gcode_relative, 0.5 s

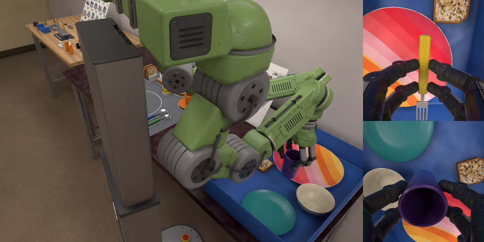R 420 -136 157, 0 0 -100, 0 100 0, 40, tips 19 -28 146, 18 28 146, -18 27 146, -18 -28 146. L 546 -28 125, -1 0 -100, -23 97 1, 9, tips 18 12 146, 18 -12 146, -18 -13 146, -18 12 146. Base. Camera -200 -591 823, 33 73 -60, 91 -41 0

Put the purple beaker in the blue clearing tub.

T1 G91 G1 X1.0 Y-1.1 Z-75.1 A0.0 B0.0 C0.0 S25.7
T2 G91 G1 X8.8 Y-1.6 Z-84.6 A0.0 B0.0 C0.0 S0.0
